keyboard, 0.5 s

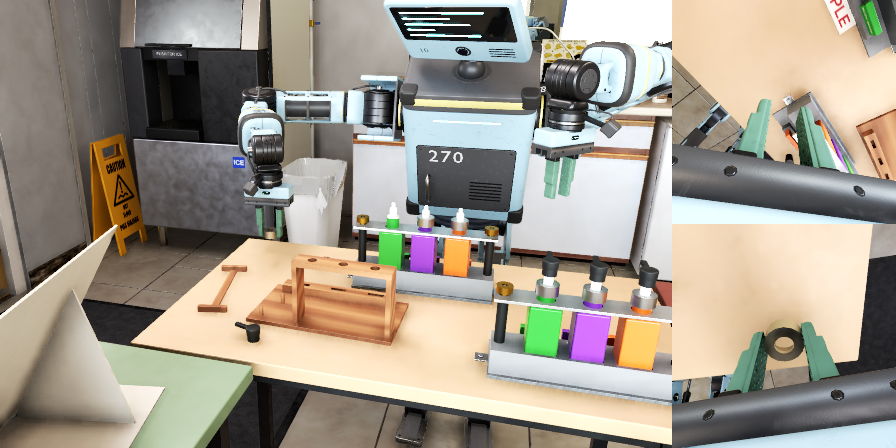R -162 517 1374, 0 100 0, -98 0 18, 35. L 424 325 1086, 0 100 0, -89 0 -46, 27. Base. Camera 576, 0 34 94, 100 0 0

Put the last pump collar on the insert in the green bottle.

R> d79 r68 s49 q11 x4
